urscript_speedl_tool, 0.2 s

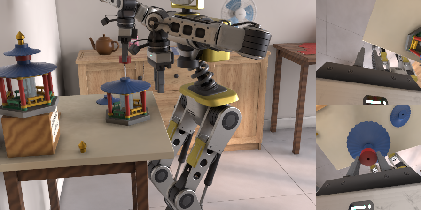R -136 308 1470, -8 100 1, -1 -1 100, 47. L -3 345 1162, 0 100 0, -27 0 96, 22. Base. Camera 1358, -1 33 94, 100 2 0

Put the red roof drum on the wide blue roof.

speedl(in_tool([0.007, -0.001, 0.024, -0.01, 0.03, 0.00]), a=5) # right
rq_move(173) # right
speedl(in_tool([0.000, 0.000, 0.000, 0.00, 0.00, 0.00]), a=5) # left
rq_move(204) # left
set_base([0.000, 0.000, 0.00])
